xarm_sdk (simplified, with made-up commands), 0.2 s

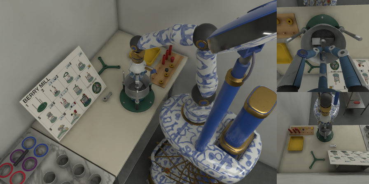R 393 89 172, 0 1 -100, 34 94 1, 6, tips 0 -10 146, 10 6 146, -10 6 146. Base. Camera -151 711 1222, 38 -44 -82, -75 -66 1
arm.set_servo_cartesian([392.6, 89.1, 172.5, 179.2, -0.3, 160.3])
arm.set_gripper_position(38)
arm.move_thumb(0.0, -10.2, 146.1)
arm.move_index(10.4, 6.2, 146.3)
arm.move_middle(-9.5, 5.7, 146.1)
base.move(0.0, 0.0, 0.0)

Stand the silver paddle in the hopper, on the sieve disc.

arm.set_servo_cartesian([392.6, 89.0, 172.2, 179.1, -0.2, 160.3])
arm.set_gripper_position(42)
arm.move_thumb(0.0, -11.2, 146.1)
arm.move_index(11.5, 6.2, 146.4)
arm.move_middle(-10.6, 5.8, 146.1)
base.move(-0.1, 0.2, 0.0)
